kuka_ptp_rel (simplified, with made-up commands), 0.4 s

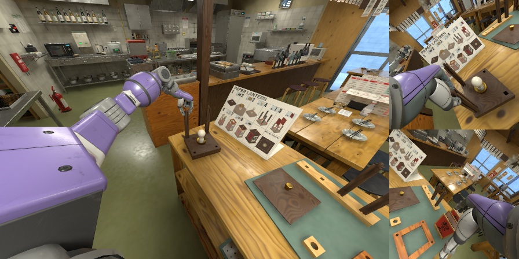R joints 85 88 -37 121 -97 82 -148, 420 -361 354, 0 0 -100, 100 0 0, 96, tips 15 -12 123, 21 106 124, 4 106 125, -13 107 122. L joints 82 60 -39 55 88 -74 -44, 568 482 206, 1 0 -100, -88 48 0, 5, tips 17 -32 124, 16 -59 125, 6 -45 62, -10 -43 56. Torso joints 472. Base. Head 40 37. Camera 131 55 555, 61 51 -60, 65 -76 0

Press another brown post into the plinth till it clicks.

R: PTP_REL {A1 0.11, A2 -0.30, A3 0.07, A4 -0.07, A5 -0.14, A6 0.29, A7 0.07}
L: PTP_REL {A1 -0.91, A2 -0.29, A3 0.16, A4 -0.43, A5 0.14, A6 0.83, A7 -0.61}
L: GRIP(0.0)
